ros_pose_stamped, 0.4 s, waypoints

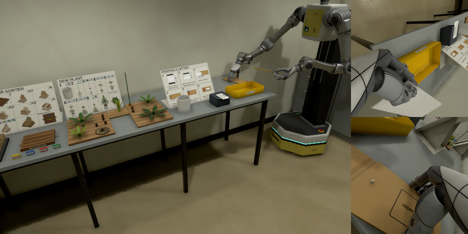R 744 -102 774, 5 -4 -100, 80 59 2, 104, tips 8 -17 130, 24 110 135, 6 111 135, -11 108 132. L 540 254 937, 73 -67 8, -39 -32 86, 0, tips 18 -45 133, 25 -59 134, 7 -58 134, -11 -70 130. Base. Camera 1546 1955 1530, -9 -88 -47, -99 13 -5
right_pose: {position: {x: 0.7435, y: -0.1023, z: 0.7735}, orientation: {x: 0.450, y: 0.892, z: -0.006, w: 0.032}}
right_gripper: {position: 0.1037}
right_thumb: {thumb_x: 0.0079, thumb_y: -0.0166, thumb_z: 0.1303}
right_index: {index_x: 0.0242, index_y: 0.1100, index_z: 0.1355}
right_middle: {middle_x: 0.0064, middle_y: 0.1109, middle_z: 0.1347}
right_ring: {ring_x: -0.0114, ring_y: 0.1085, ring_z: 0.1317}
left_pose: {position: {x: 0.5402, y: 0.2541, z: 0.9373}, orientation: {x: 0.670, y: 0.102, z: 0.461, w: 0.573}}
left_gripper: {position: 0.0000}
left_thumb: {thumb_x: 0.0177, thumb_y: -0.0445, thumb_z: 0.1326}
left_index: {index_x: 0.0254, index_y: -0.0585, index_z: 0.1343}
left_middle: {middle_x: 0.0065, middle_y: -0.0581, middle_z: 0.1336}
left_ring: {ring_x: -0.0106, ring_y: -0.0704, ring_z: 0.1303}
base: {forward: 0.0000, left: 0.0000, turn_left: 0.000}

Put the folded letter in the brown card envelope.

right_pose: {position: {x: 0.7352, y: -0.0886, z: 0.7705}, orientation: {x: 0.343, y: 0.939, z: -0.005, w: 0.027}}
right_gripper: {position: 0.0951}
right_thumb: {thumb_x: 0.0044, thumb_y: -0.0053, thumb_z: 0.1331}
right_index: {index_x: 0.0251, index_y: 0.1040, index_z: 0.1370}
right_middle: {middle_x: 0.0062, middle_y: 0.1102, middle_z: 0.1351}
right_ring: {ring_x: -0.0112, ring_y: 0.1073, ring_z: 0.1317}
left_pose: {position: {x: 0.5404, y: 0.2540, z: 0.9373}, orientation: {x: 0.671, y: 0.102, z: 0.461, w: 0.572}}
left_thumb: {thumb_x: 0.0209, thumb_y: -0.0592, thumb_z: 0.1269}
left_index: {index_x: 0.0232, index_y: -0.0483, index_z: 0.1300}
left_middle: {middle_x: 0.0060, middle_y: -0.0509, middle_z: 0.1298}
left_ring: {ring_x: -0.0111, ring_y: -0.0709, ring_z: 0.1299}
base: {forward: 0.0000, left: -0.0001, turn_left: 0.000}
